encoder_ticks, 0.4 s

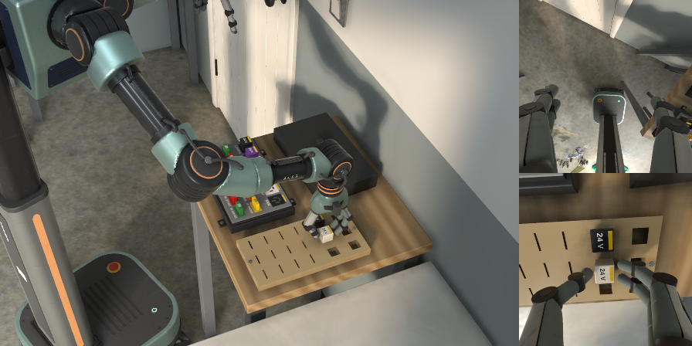R joints -7 59 75 61 -74 8, 377 -609 28, 3 -1 -100, 93 -36 3, 35, tips 0 -27 145, 12 25 147, -12 25 146. L joints 48 -20 62 -14 -111 100, 618 70 195, 0 0 -100, 0 -100 0, 126, tips 0 75 145, 12 -74 147, -12 -74 147. Torso joints 856. Base. Camera -438 -1237 1243, 48 51 -71, 73 -68 1
1966,2719,2907,2746,1210,2140,35,0,-27,145,12,25,147,-12,25,146,2596,1826,2749,1891,786,3184,126,0,75,145,12,-74,147,-12,-74,147,856,0,0,2048

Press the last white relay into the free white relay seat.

1968,2711,2903,2736,1212,2139,32,0,-25,145,12,23,147,-12,23,146,2597,1826,2748,1891,787,3184,126,0,75,145,12,-74,147,-12,-74,147,856,0,0,2048
